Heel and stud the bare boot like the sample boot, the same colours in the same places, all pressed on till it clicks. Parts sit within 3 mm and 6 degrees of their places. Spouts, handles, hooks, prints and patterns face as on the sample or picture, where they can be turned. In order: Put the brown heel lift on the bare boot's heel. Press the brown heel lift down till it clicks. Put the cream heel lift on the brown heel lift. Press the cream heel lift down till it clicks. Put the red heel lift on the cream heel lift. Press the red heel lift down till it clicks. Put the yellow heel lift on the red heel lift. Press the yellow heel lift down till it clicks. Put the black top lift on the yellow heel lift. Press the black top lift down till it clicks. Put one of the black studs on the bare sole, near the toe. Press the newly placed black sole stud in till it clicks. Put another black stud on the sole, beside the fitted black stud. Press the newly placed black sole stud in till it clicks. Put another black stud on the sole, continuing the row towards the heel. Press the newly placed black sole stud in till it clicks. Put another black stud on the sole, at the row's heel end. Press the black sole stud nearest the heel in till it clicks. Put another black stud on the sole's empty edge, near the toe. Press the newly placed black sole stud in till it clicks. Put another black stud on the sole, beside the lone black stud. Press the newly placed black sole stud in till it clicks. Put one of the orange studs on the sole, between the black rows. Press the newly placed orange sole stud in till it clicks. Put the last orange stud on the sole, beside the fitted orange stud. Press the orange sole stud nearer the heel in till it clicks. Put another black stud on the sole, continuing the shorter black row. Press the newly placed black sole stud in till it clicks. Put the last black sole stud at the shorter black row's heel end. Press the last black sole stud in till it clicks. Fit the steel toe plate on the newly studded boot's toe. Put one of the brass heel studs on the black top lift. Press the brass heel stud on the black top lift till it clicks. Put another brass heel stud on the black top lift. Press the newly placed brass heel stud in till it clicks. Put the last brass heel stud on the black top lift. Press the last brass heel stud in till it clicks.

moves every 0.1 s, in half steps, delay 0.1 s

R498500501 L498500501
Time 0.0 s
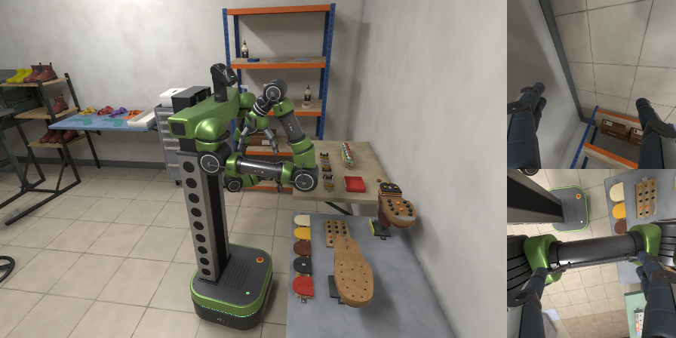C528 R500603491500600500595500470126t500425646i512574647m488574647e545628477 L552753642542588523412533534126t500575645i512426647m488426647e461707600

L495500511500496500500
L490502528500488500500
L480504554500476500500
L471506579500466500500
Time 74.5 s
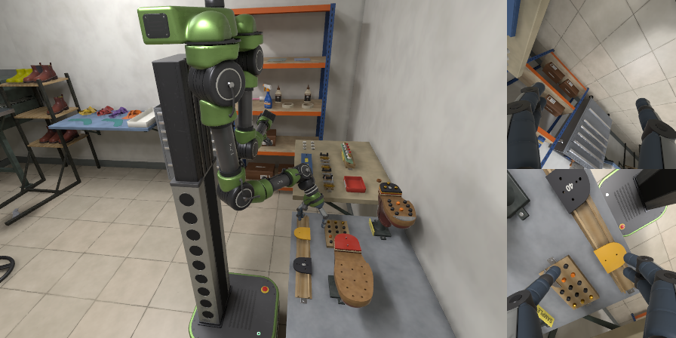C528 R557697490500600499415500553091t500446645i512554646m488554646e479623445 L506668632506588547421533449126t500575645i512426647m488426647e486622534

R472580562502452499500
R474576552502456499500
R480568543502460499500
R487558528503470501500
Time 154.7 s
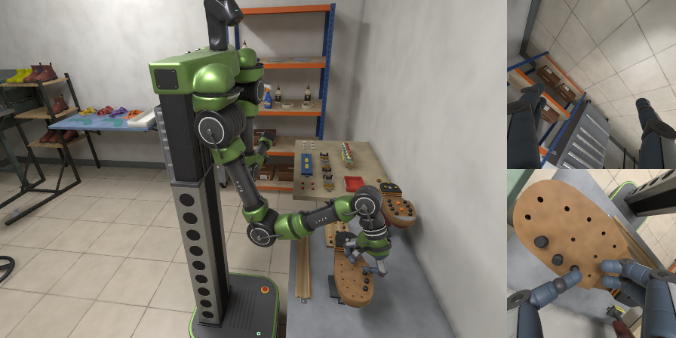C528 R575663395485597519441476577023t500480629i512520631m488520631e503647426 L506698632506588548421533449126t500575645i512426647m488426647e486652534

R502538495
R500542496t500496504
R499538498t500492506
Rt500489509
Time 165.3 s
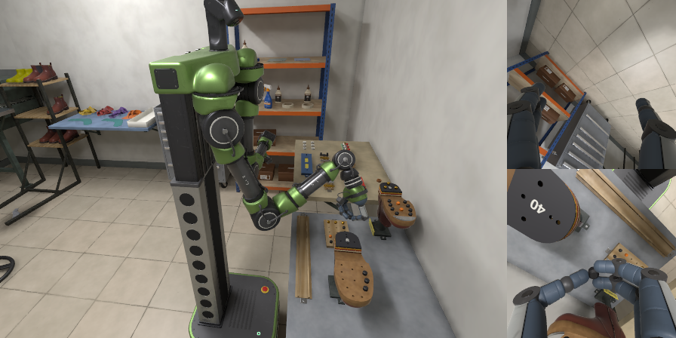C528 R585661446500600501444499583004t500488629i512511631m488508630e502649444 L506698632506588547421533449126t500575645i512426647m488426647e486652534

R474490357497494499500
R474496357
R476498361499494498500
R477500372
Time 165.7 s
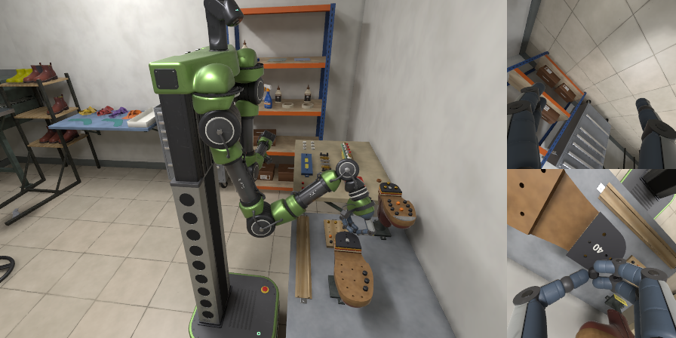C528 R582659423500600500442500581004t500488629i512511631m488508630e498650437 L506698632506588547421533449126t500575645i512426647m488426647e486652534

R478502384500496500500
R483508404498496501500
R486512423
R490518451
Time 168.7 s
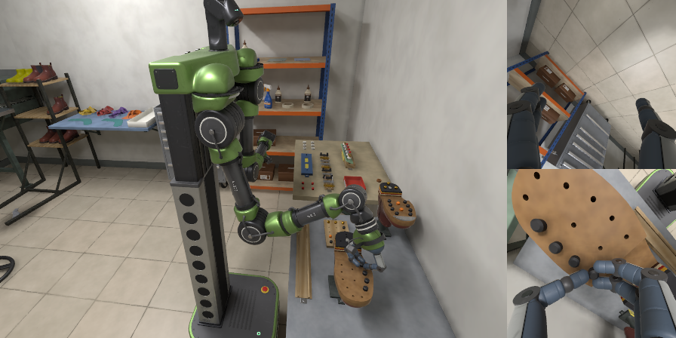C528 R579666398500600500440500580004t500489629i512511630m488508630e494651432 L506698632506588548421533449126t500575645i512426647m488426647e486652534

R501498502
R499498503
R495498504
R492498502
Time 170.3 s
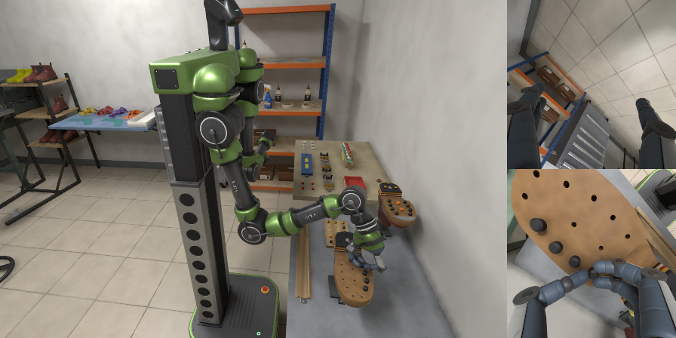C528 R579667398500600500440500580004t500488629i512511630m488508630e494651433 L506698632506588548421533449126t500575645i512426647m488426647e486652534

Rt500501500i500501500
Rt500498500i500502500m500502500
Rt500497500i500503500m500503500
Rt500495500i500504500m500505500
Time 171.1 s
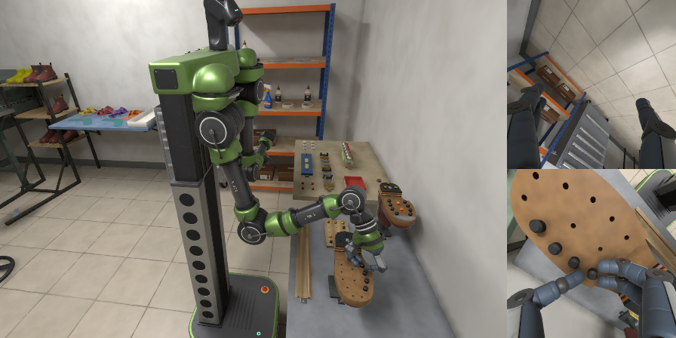C528 R578666398500600500440500580018t500481629i512516631m488516630e494651432 L506698632506588548421533449126t500575645i512426647m488426647e486652534

R488468512516500510500t500498500
R481468520524500517500
R479478526528500522500
R483490521525500519500
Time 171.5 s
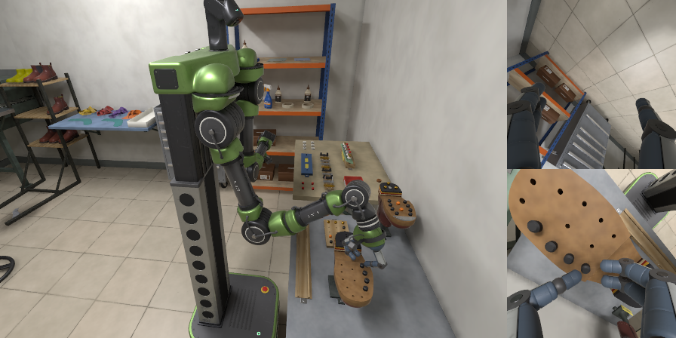C528 R576662401492599511440486579024t500479629i512520631m488520630e499649430 L506698632506588548421533449126t500575645i512426647m488426647e486652534

R490502511518500516500
R495508503
R497514499
R499522498
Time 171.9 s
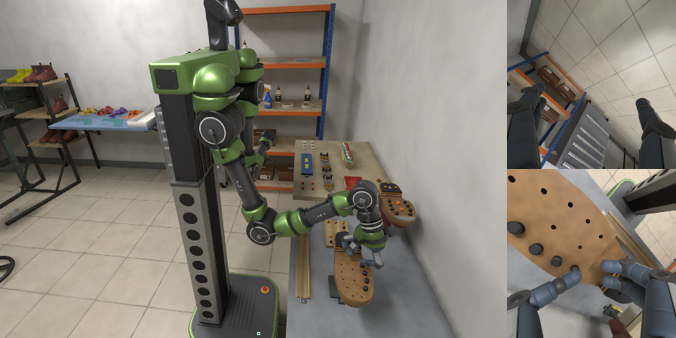C528 R575663402485597519441476577023t500479629i512520631m488520630e502648429 L506698632506588548421533449126t500575645i512426647m488426647e486652534

R500530496
R502538495t500498502
R500542496t500496504
R499538498t500493507
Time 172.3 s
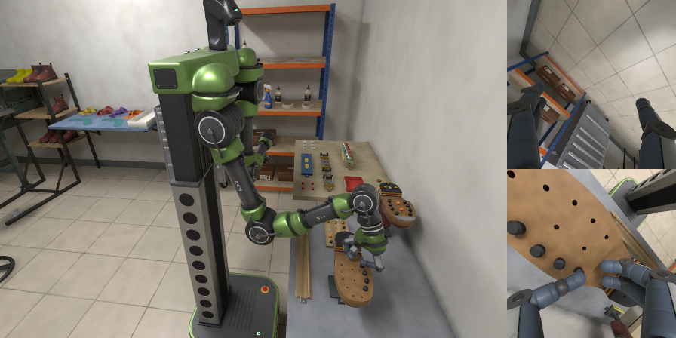C528 R576665401487597518441478578016t500487623i512520631m488520630e502648429 L506698632507588547421533449126t500575645i512426647m488426647e486652534

Rt500489509
Rt500486511
Rt500483513
Rt500481514
Rt500479515
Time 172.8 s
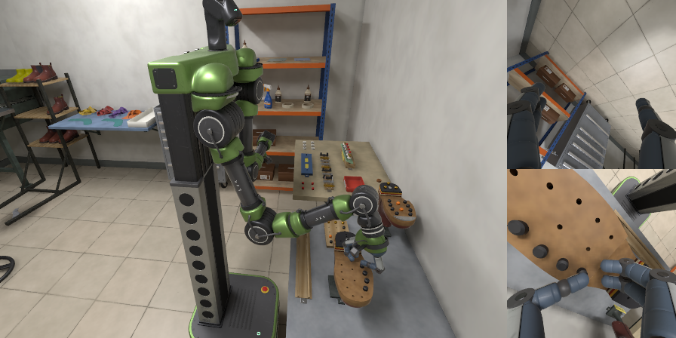C528 R576666401487598518441478578015t500488622i512520631m488520630e501648429 L506698632507588547421533449126t500575645i512426647m488426647e486652534

R493520508t500476515
R491502509
R490490511497500499500t500476513
R491484509486500489500t500477511
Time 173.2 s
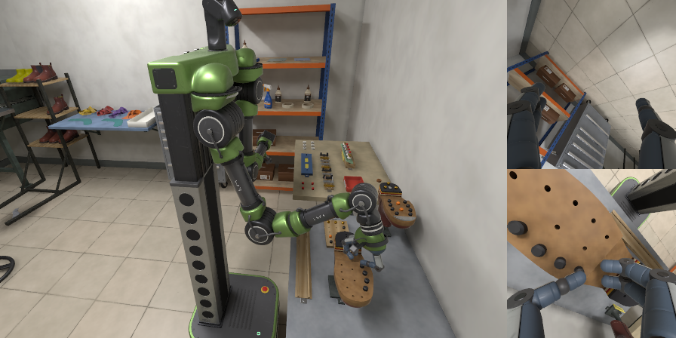C528 R575663402487598517441479578021t500481629i512520631m488520630e501648429 L506699632507588547421533449126t500575645i512426647m488426647e486652534

R495480509480500485500t500496503i500499500m500499500
R498472510t500505497i500498499m500498499
R507468528493498494500t500512494
R515470559496496497500
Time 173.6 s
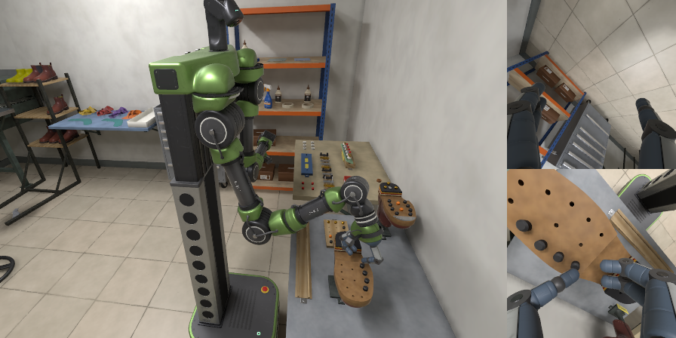C528 R575660403494599509440489579024t500478632i512519630m488519630e498650431 L506698632506588548421533449126t500575645i512426647m488426647e486653534

R524480593496494497500t500502499i500498501m500498501
R529488617497492499500t500501499i500499500m500499500
R533496630499492498500t500499501i500499501m500499501
R537506633499492498500
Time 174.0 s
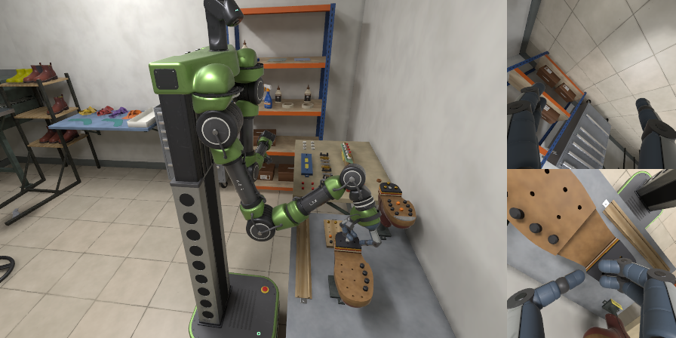C528 R580657421494600506437492577017t500483629i512517630m488517630e501649436 L506698632506588548421533449126t500575645i512426647m488426647e486652534

R536518631498492496500
R535532630498492496500
R532546624498492496500
R531560621499492498500
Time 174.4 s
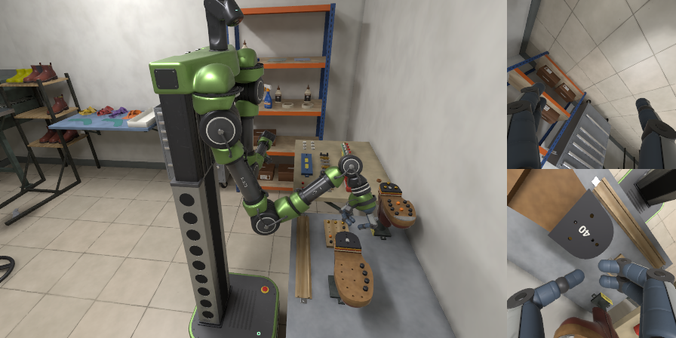C528 R587661442496600505433494574018t500482630i512517631m488517631e503648443 L506698632506588548421533449126t500575645i512426647m488426647e486652534

R529572612499492498500
R528584606501492497500
R525592599500492496500
R526596596498492496500
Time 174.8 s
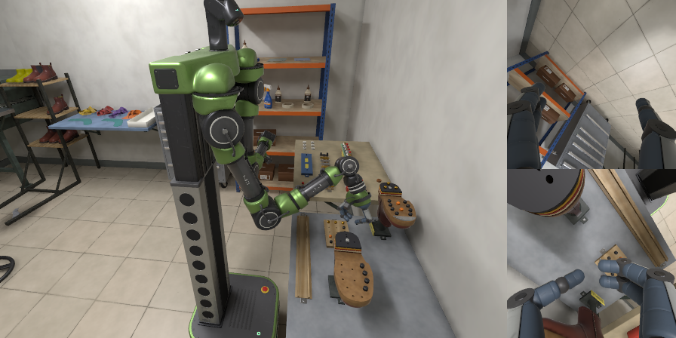C528 R592675461496600503430495571018t500482630i512517631m488517631e504648448 L506698632506588547421533449126t500575645i512426647m488426647e486652534

R525596594498492496500
R525596594498492496500
R525596594500492496500
R525598594500490496500
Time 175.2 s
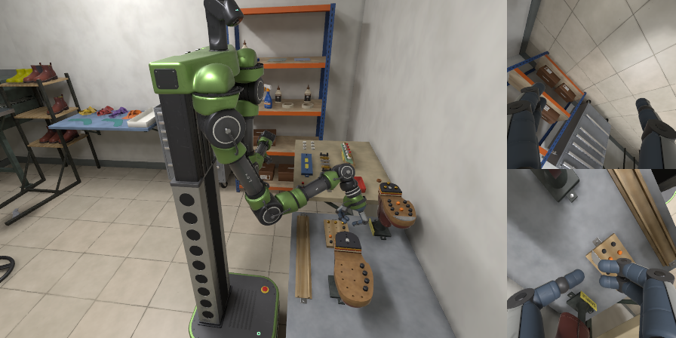C528 R596689475497600502427497568018t500482630i512517631m488517631e505647452 L506698632506588548421533449126t500575645i512426647m488426647e486652534

R524596593498492496500
R523596591498492496500
R521590585498492496500
R518584576
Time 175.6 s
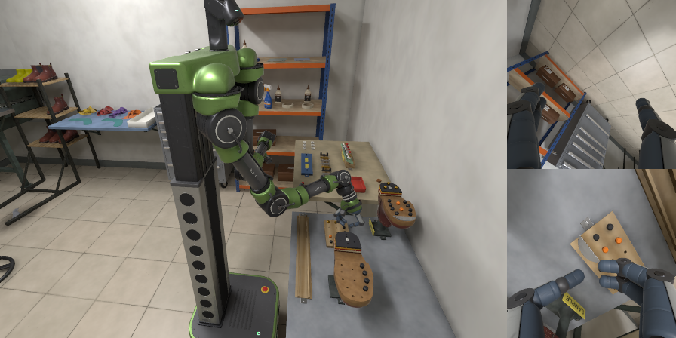C528 R601707492499600500423499564018t500482630i512517631m488517631e513641461 L506698632506588547421533449126t500575645i512426647m488426647e486652534

R516574561501494497500
R510564544501494497500
R506552526
R500540513
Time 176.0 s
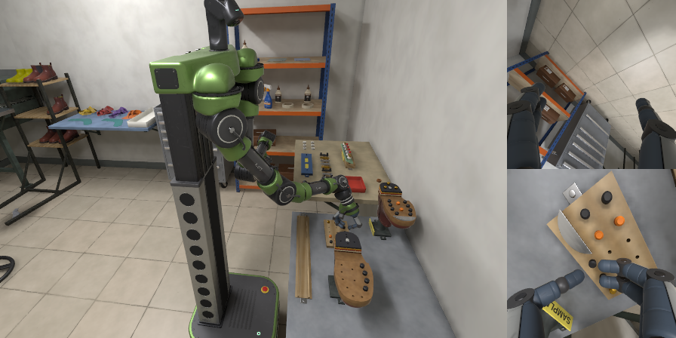C528 R603718500500600500421500562018t500482630i512517631m488517631e519636467 L506698632506588547421533449126t500575645i512426647m488426647e486652534

R500526504
R498514501
hold
hold
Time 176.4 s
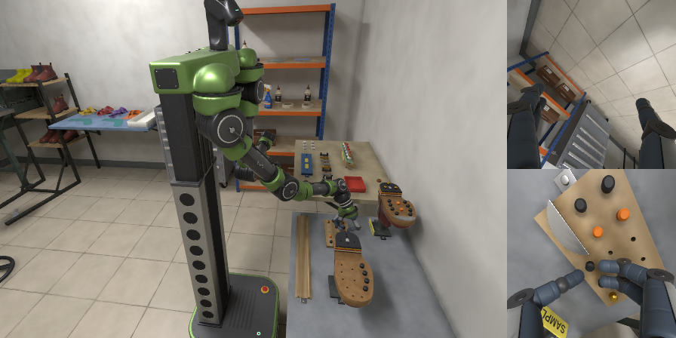C528 R603722502500600500421500561018t500482630i512517631m488517631e522633470 L506698632506588547421533449126t500575645i512426647m488426647e486652534

hold
hold
hold
R498498496
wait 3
R502506495
R503512492
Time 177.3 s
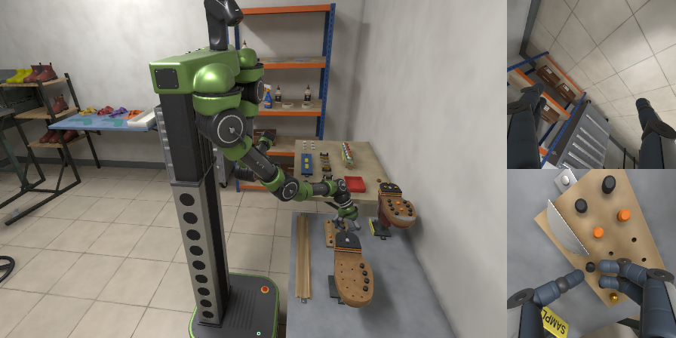C528 R604723501500600500421500561018t500482630i512517631m488517631e522633470 L506698632506588547421533449126t500575645i512426647m488426647e486652534

R503516492
R500516496t500504500i500495500m500496500
R499514498t500505500m500495500
R499512498t500505500i500494500m500495500
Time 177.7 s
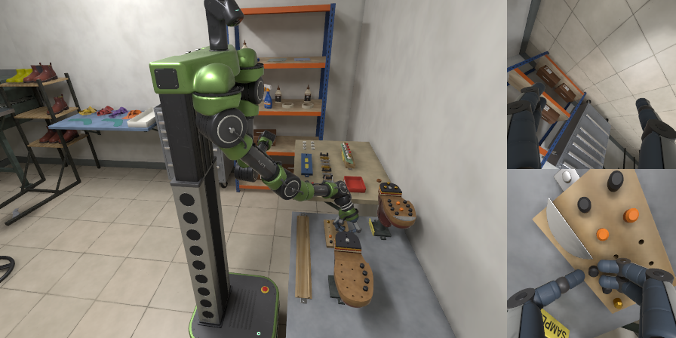C528 R604725500500600500421500561012t500485630i512514631m488514631e524631470 L506698632506588547421533449126t500575645i512426647m488426647e486652534

Rt500505500i500494500m500495500
Rt500505500i500494500m500495500
R495504498i500499500m500495500
Rt500500499i500498499m500499499
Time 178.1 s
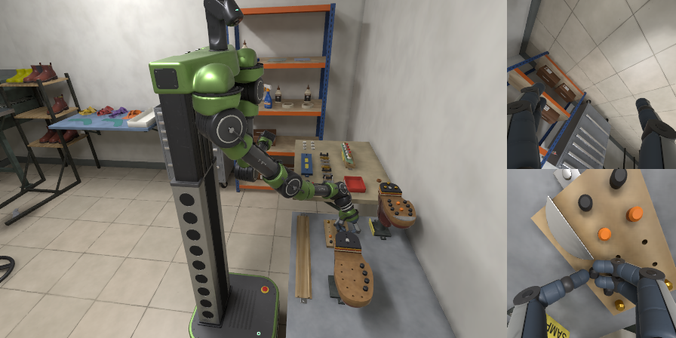C528 R605726500500600500421500561004t500489629i512510632m488510631e525631471 L506698632506588547421533449126t500575645i512426647m488426647e486652534

Rt500501499i500498498m500499498
hold
hold
hold
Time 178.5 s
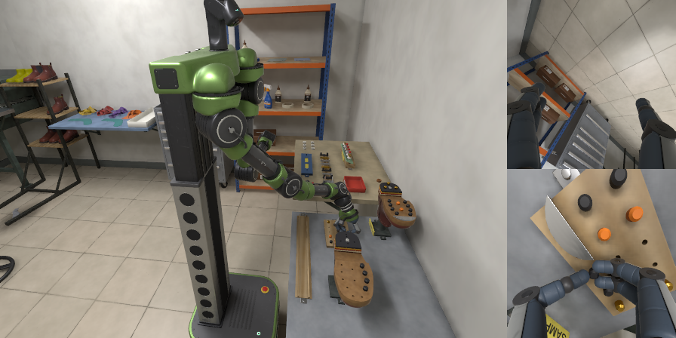C528 R604726500500600500421500561004t500489628i512510631m488511630e525631471 L506698632506588547421533449126t500575645i512426647m488426647e486652534

R495496498
R495490498
R495484498
R497482499
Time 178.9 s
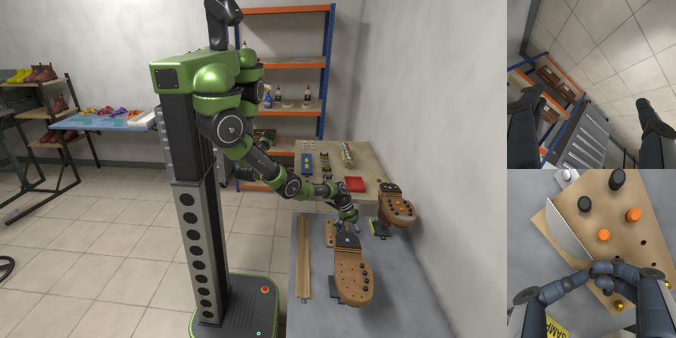C528 R604725500500600500421500561005t500489629i512510631m488511630e524632470 L506698632506588547421533449126t500575645i512426647m488426647e486652534

R493486503
R489492505
R489500505
R495506503
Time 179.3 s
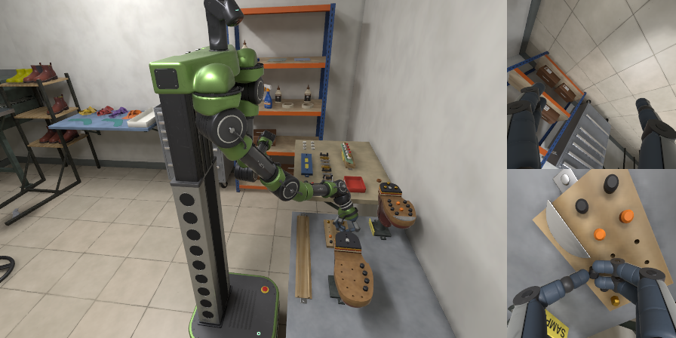C528 R603724501500600500421500561005t500489629i512510631m488511630e522633470 L506698632506588547421533449126t500575645i512426647m488426647e486652534

R497508499t500501500i500499500m500499500
R499506498t500499500i500501500m500501500
hold
R497502499
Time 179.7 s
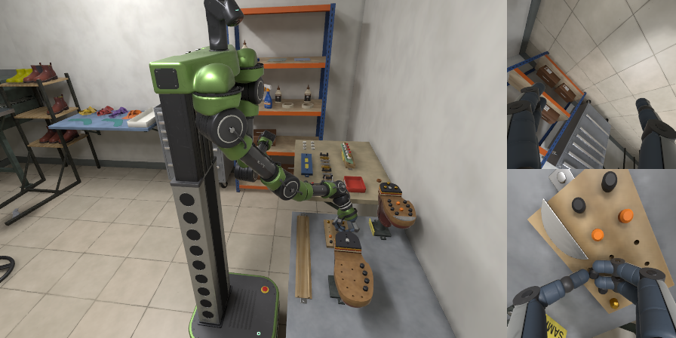C528 R603725501500600500421500561006t500488629i512511631m488511630e523632470 L506698632506588547421533449126t500575645i512426647m488426647e486652534

hold
hold
hold
Rt500504500
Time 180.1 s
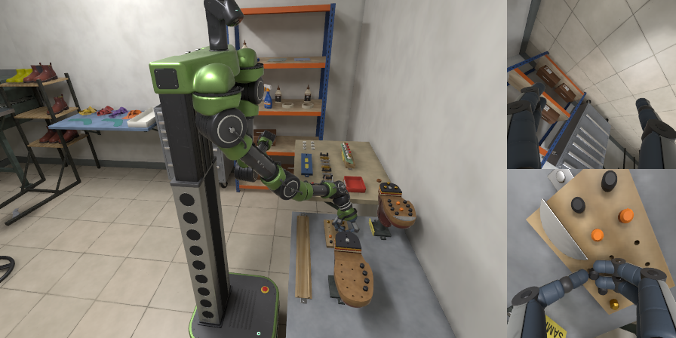C528 R603725501500600500421500561007t500488629i512511631m488511630e523632470 L506698632506588547421533449126t500575645i512426647m488426647e486652534

hold
Rt500499500i500499500
Rt500500499i500497499m500498499
hold
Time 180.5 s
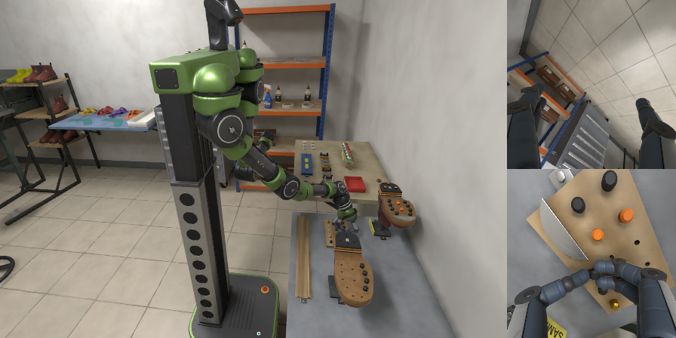C528 R603725501500600500421500561006t500488629i512511631m488512630e523632470 L506698632506588547421533449126t500575645i512426647m488426647e486652534

Rt500502499
hold
Rm500499500
hold
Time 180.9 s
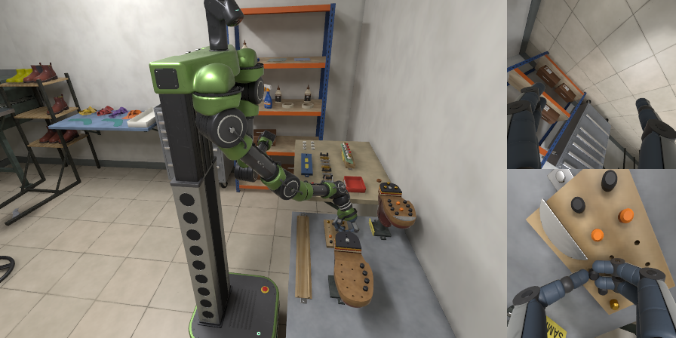C528 R603725501500600500421500561005t500489629i512510630m488511630e523632470 L506698632506588547421533449126t500575645i512426647m488426647e486652534

hold
R498480496
R498460492
R496434473500502500500
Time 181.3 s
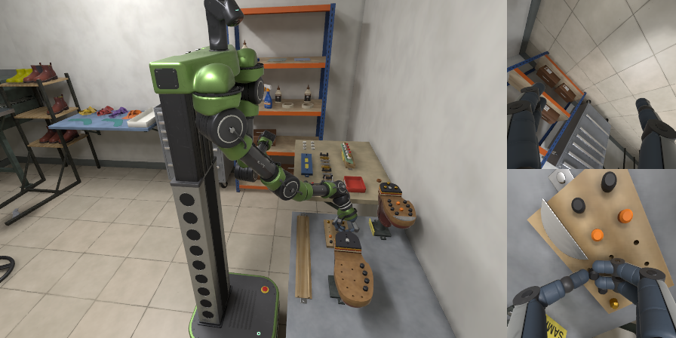C528 R603723501500600500421500561005t500489629i512510631m488511630e521634469 L506698632506588547421533449126t500575645i512426647m488426647e486652534

R494418450500504500500
R493402428500506500500
R492394413500506500500
R490392405500508500500
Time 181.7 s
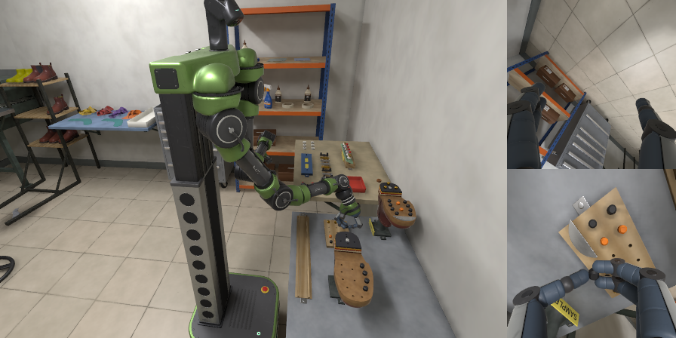C528 R602708492500600500423500563005t500489629i512510631m488511630e513641461 L506698632506588547421533449126t500575645i512426647m488426647e486652534

R491392402
R491392402498508501500
R490392400498506501500
R490394400498508501500
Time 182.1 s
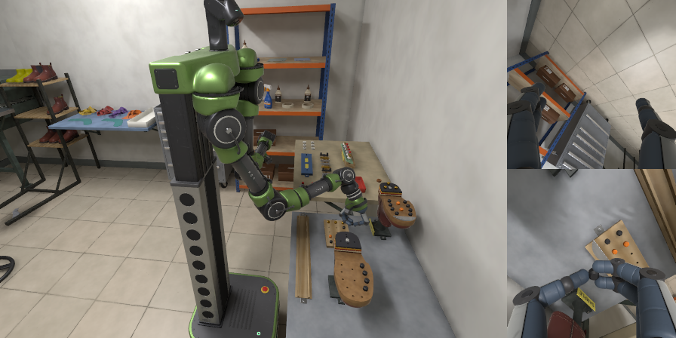C528 R601690476501600500425500566005t500489629i512510631m488511630e509645454 L506698632506588547421533449126t500575645i512426647m488426647e486652534

R490394400
R490396399498506501500
R486400396500506500500
R479408390500508500500
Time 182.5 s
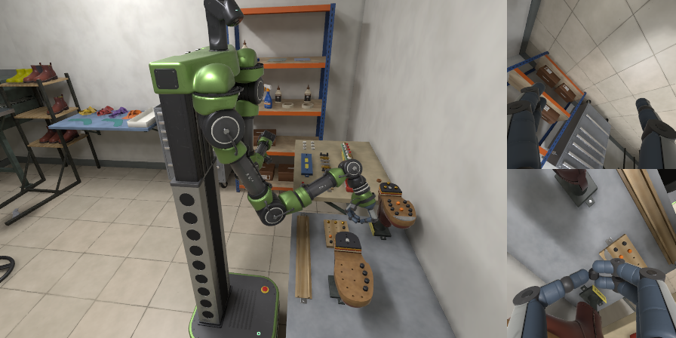C528 R600673459501600500428500569005t500489629i512510631m488511630e508646449 L506698632506588547421533449126t500575645i512426647m488426647e486652534

R469418384500508500500
R458434378498508501500
R447450375499506503500
R438468374498506501500
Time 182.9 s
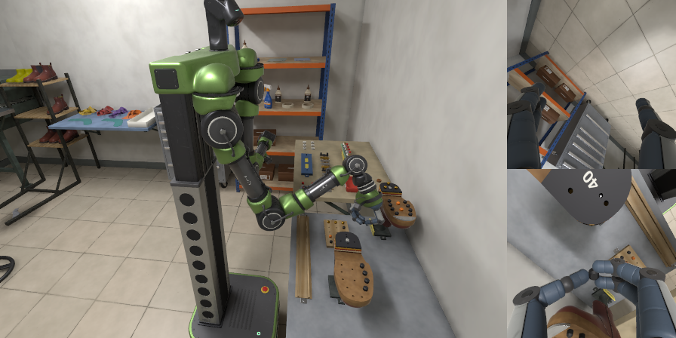C528 R594661440501600500431500572005t500489629i512510631m488511630e507647443 L506698632506588547421533449126t500575645i512426647m488426647e486652534

R431482373498506501500
R427492375500508500500
R426496376500508500500
R426498376500508500500
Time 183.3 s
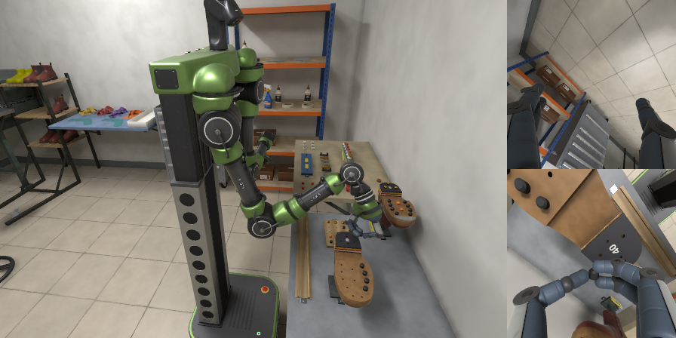C528 R583659419500600501434500575005t500489629i512510631m488511630e499650437 L506698632506588547421533449126t500575645i512426647m488426647e486652534

R426500376498506501500
R424500377498506501500
R426500380498506501500
R432502389498506501500
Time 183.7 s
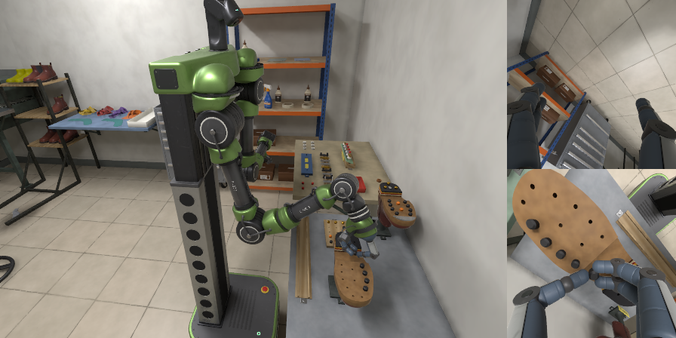C528 R571659398500600500436500577005t500489629i512510631m488511630e491651433 L506698632506588548421533449126t500575645i512426647m488426647e486652534

R439504400498506501500
R449508416500506500500
R458512434
R471518458
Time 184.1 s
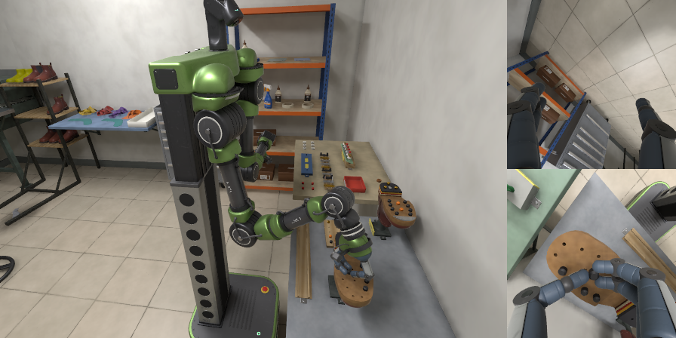C528 R563660384500600501439500579005t500489629i512510631m488511630e488652431 L506698632506588548421533449126t500575645i512426647m488426647e486652534

R484520481498502501500
R495516494
R497510499
hold
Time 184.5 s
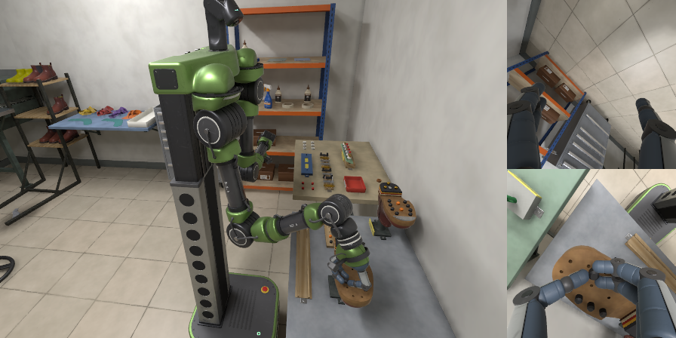C528 R561663381500600500439500580005t500489629i512510631m488511630e486652431 L506698632506588548421533449126t500575645i512426647m488426647e486652534

hold
hold
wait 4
R497500504
hold
